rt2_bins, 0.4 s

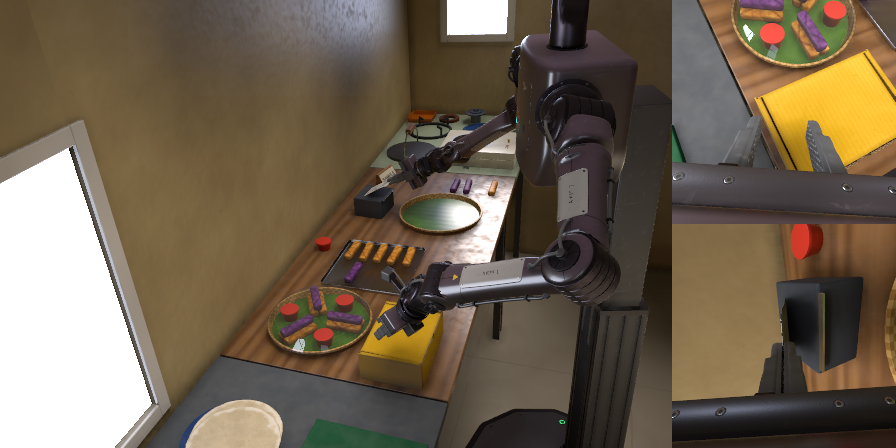R 463 -679 933, 82 -32 -47, -44 17 -88, 0. L 445 200 965, 43 -45 -78, -72 -69 0, 46. Base. Camera 362 1308 1853, 14 -87 -48, -99 -11 -9

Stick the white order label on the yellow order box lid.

0 135 160 160 128 129 154 247 128 128 128 128 128 128 186 128 128 128
